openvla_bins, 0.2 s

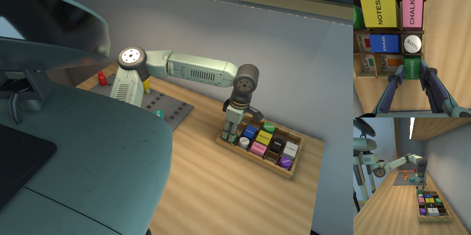R 207 57 798, 0 70 71, -56 59 -58, 34. Base. Camera 677, 0 -70 -71

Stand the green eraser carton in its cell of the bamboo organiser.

128 131 131 128 128 128 53 128 128 128
